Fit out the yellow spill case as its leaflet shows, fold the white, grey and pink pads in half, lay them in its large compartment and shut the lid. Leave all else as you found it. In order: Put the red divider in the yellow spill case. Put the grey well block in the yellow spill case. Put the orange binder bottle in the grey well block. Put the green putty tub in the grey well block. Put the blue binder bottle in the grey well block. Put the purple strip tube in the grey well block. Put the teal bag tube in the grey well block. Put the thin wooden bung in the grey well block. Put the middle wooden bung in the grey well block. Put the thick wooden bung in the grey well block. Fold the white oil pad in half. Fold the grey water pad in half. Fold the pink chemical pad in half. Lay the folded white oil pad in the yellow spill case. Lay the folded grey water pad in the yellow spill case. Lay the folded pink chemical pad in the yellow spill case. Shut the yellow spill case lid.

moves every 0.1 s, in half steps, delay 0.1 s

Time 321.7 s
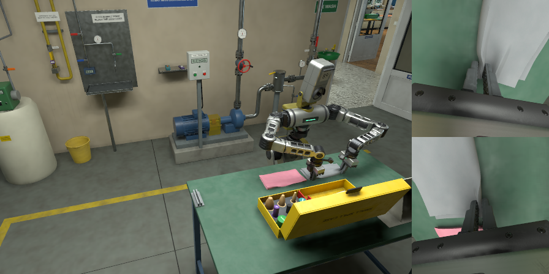C530 R661762568507599515526512404009e587697573 L713762584486599508474488596011e778707622

L500506509502500499495
hold
L502510504
hold
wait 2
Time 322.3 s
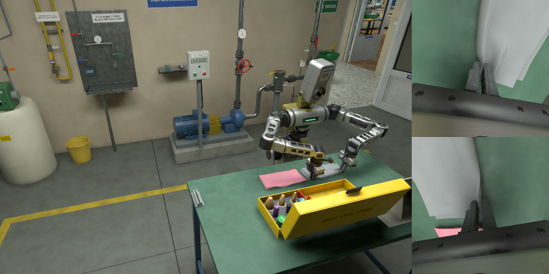C530 R661762568508599515526512404009e587697573 L712761584486599508474489596007e779707622

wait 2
R499496503498500501500 L504502503
R498488505 L503492501501500497500
R498478508496500500500 L502482499498502496500
R497470511 L501472497495502498500
R499466510495500498500 L500466500495500498490
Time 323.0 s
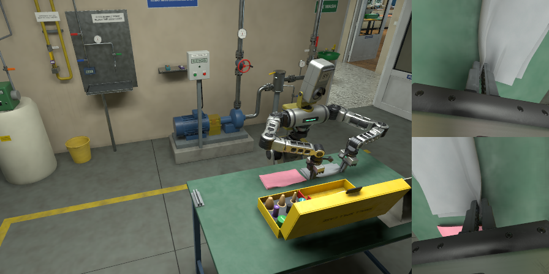C530 R661760569507599513526511404007e587696573 L713760584488599508474489596006e779706621

R499466510495502498500 L499466503495500498500
R498466508493500499500 L498466505494500497500
R498466508495500498500 L498468508495500498500
R498474508496500500500 L498474505495500498500
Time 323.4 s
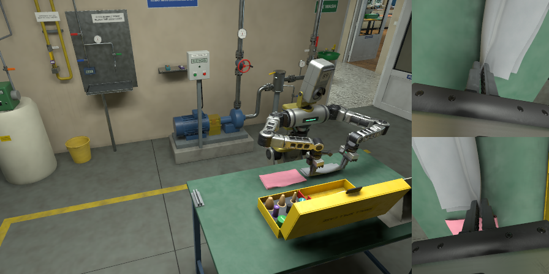C530 R661752571508599509526506404007e585692574 L712752585489599503474494596005e779703622

R498482505497500499500 L500484504
R499492503 L499492503
hold
R500500500
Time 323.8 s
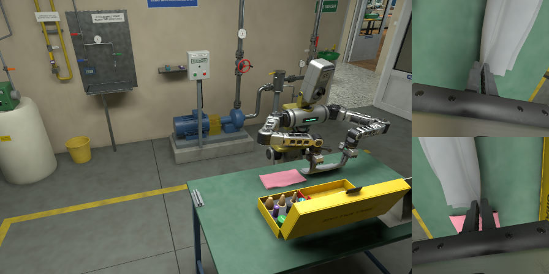C530 R660748572509599506526504403007e583690575 L712748586490599501474496597005e780701622

hold
R500498500 L500500500498500501500
R499488503497500499500 L499488503496500500500
R498474505495500498500 L498474505495500498500
R498460508493500499500 L498460508492500498500
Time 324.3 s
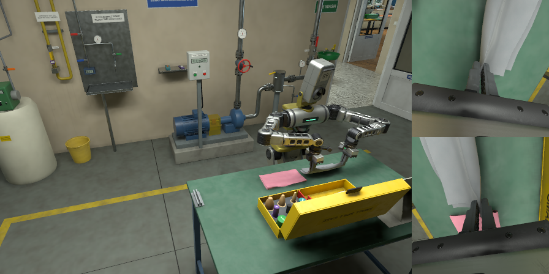C530 R660747572509599506526503403007e583690575 L712747586489599500474497597005e780700622

R498452508492500498500 L497452511490500499500
R497448506490500499500 L496448509490500499500
R495448503490500499500 L493446504490500499500
R494448494489500497500e491468512 L492446493487500498500
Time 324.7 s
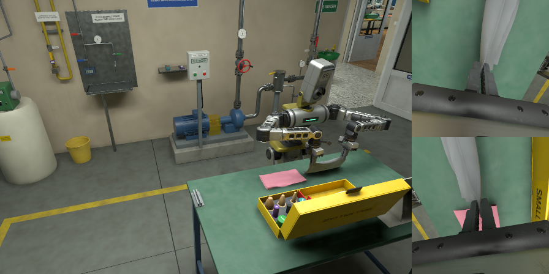C530 R660737574511599499526497403007e582686577 L711738588491599494474504596005e780696623

R490448485486500496500 L490448485486500496500
R488448479484500495495 L488450479484500495500
R489452476485500497500 L487452477484500495500
R491462480487500498500 L491460480486500496500
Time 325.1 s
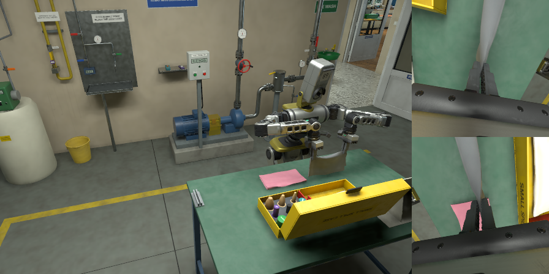C530 R658726571513599490526486404005e579680580 L709726585493598484474514596005e778689620

R494474485490500499500 L494472485490500499500
R496486493495500498500 L498486492495500498500
hold
R500500500
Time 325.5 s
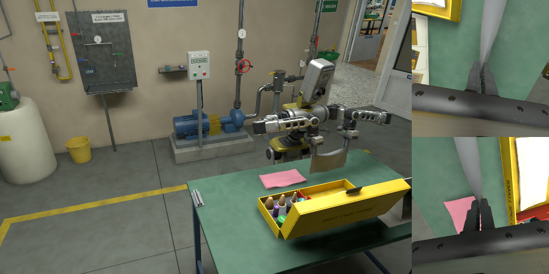C530 R656720568515597483525479406005e577678581 L708720582495597477475521594005e776686619

hold
hold
hold
hold
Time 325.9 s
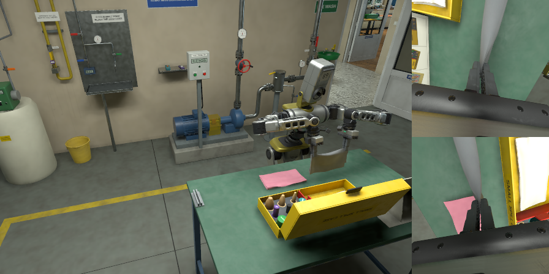C530 R656720568515597483525479405005e577678581 L708720582495597477475521594005e776685619

hold
hold
hold
hold
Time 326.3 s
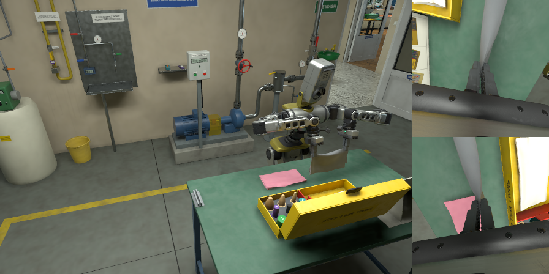C530 R656720568515597483525479405005e577678581 L708720582495597477475521594005e776685619

hold
hold
hold
hold
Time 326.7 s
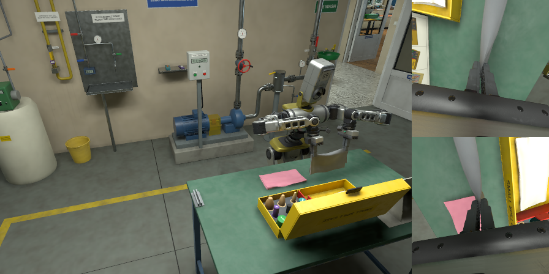C530 R656720568515597483525479405005e577678581 L708720582495597477475521594005e776685619

hold
hold
hold
hold
hold
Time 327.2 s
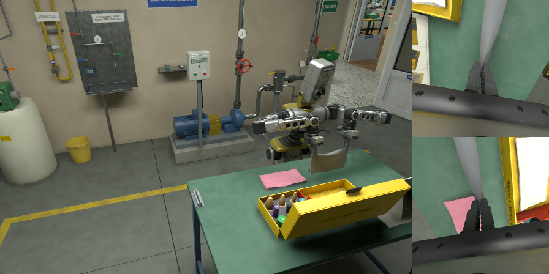C530 R656720568515597483525479405005e577678581 L708720582495597477475521594005e776685619

hold
hold
R492494486497500499500 L491494487497500499500
R482490471495500498500 L482490471495500498500
R471484456489500497500 L474484457490500499500e472484479
